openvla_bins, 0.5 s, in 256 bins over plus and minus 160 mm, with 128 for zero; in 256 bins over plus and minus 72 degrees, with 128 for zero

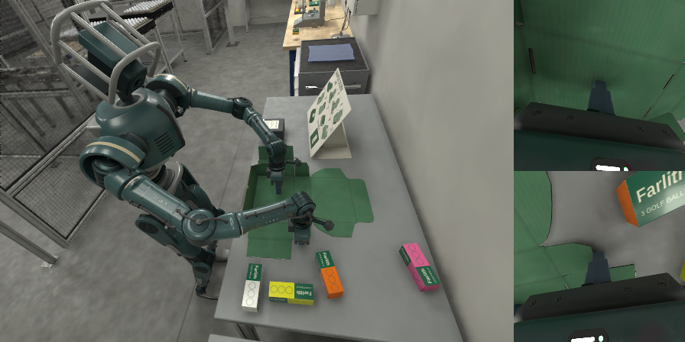R 159 250 875, 11 72 68, -13 69 -71, 0. L 93 86 1058, 9 82 56, -15 57 -81, 0. Base. Camera 1701, -11 -71 -69

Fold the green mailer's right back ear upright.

128 75 123 132 129 127 0 128 128 128 128 128 128 0 128 128 128
